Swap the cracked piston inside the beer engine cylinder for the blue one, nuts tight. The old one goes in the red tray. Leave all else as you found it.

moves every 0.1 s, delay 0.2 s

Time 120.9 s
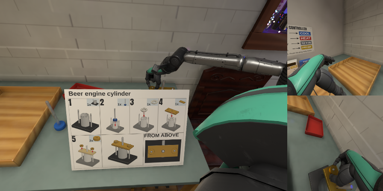C541 R518603387500600500436500577015t515526624i516567625m507544569r490541562l478541556e596537315 L380590271491568573587541473096t515512623i521394624m504394625r487393622l472396602e456608174 E459537

Rt498515496
Rt497516496i503484495
Ri504484495
Rt497517496i504484495
Rt498518496i504483495
Rt498519497
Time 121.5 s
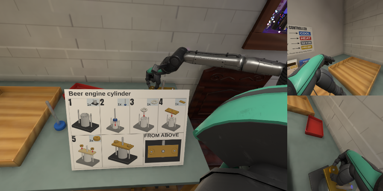C541 R518603387500600500436500577012t512528624i519564626m507544569r490541562l478541556e596537315 L380590271491568573587541473096t515512623i521394624m504394625r487393622l472396602e456608174 E459537

Rt500519497i502483495
Rt502519497i499483495
hold
Rt496500500i503500500
Rt496497500i505503500
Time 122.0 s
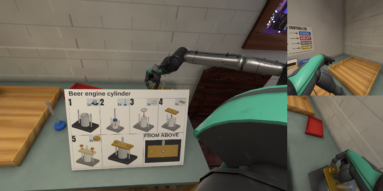C541 R518601391500600500436500577003t502534624i528559625m507544569r490541562l478541556e596535318 L380588276491568573587541473096t515512623i521394624m504394625r487393622l472396602e456606178 E459537

Rt497496500i503504500
Rt503494500i497507500
Rt511492500i490508500
Rt515493500i485507500
Rt513496500i488502500
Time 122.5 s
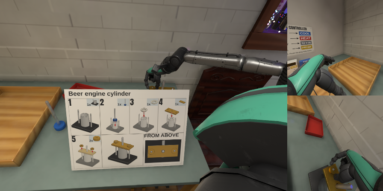C541 R517603386500600500436500577010t500529624i529564625m507544569r490541562l478541556e595537314 L379590269490568573587541473096t515512623i521394624m504394625r487393622l472396602e456608172 E459537

Rt508504499i494495499
Rt504513498i499487498
Rt502517496i501483496
Rt498515497i502484496
Rt497514496
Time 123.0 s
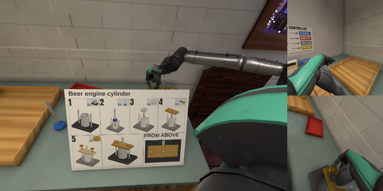C541 R518603387500600500436500577012t515528624i516565625m507544569r490541562l478541556e596537315 L380590271491568573587541473096t515512623i521394624m504394625r487393622l472396602e456608174 E459537

Rt497515496i504485495
Rt497516496i504485495
Rt498517496i505484495
Rt499518497
Rt500518497i502484495
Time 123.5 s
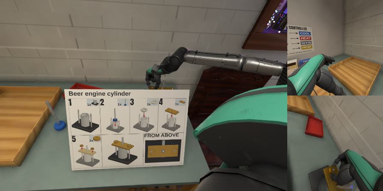C541 R518603387500600500436500577010t510529624i519563625m507544569r490541562l478541556e596537315 L380590271491568573587541473096t515512623i521394624m504394625r487393622l472396602e456608174 E459537

Rt502518497i500484495
Ri498484495
Rt496501500i503499500
Rt495498500i504502500
Ri505503500
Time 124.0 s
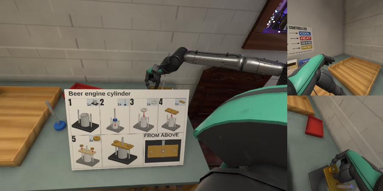C541 R518601391500600500436500577003t502534624i528559625m507544569r490541562l478541556e596535318 L380588276491568573587541473096t515512623i521394624m504394625r487393622l472396602e456606178 E459537

Rt500495500i500505500
Rt508492500i493507500
Rt514492500i486508500
Rt515494500i486506500
Rt510501500i491499500
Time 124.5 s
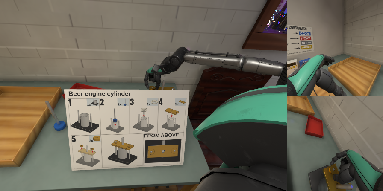C541 R517603386500600500436500576013t503527624i527565625m507544569r490541562l478541556e595537314 L379590269490568573587541473096t515512623i521394624m504394625r487393622l472396602e456608172 E459537

Rt505510498i497490498
Rt502516497i501483497
Rt498516496i502484496
hold
Rt497515496i503485495
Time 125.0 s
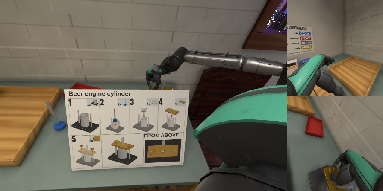C541 R518603387500600500436500577011t515528624i516564625m507544569r490541562l478541556e596537315 L380590271491568573587541473096t515512623i521394624m504394625r487393622l472396602e456608174 E459537

Ri504485495
Rt497516496i504484495
Rt498517497i504484495
Rt499518497
Rt500519497i501484495
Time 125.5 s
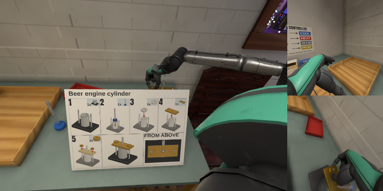C541 R518603387500600500436500577010t509529624i520563625m507544569r490541562l478541556e596537315 L380590271491568573587541473096t515512623i521394624m504394625r487393622l472396602e456608174 E459537

Ri499484495
Rt496503500i504497500
Rt496500500i505500500
Rt495498500i505502500
Rt499496500i502504500
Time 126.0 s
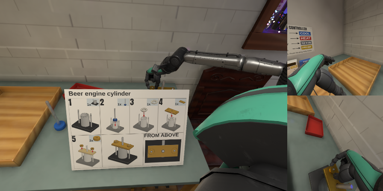C541 R518601391500600500436500577004t501533624i528559625m507544569r490541562l478541556e596535318 L380588276491568573587541473096t515512623i521394624m504394625r487393622l472396602e456606178 E459537

Rt505493500i496507500
Rt512492500i488508500
Rt515493500i485507500
Rt512498500i488502500
Rt507506499i495493499
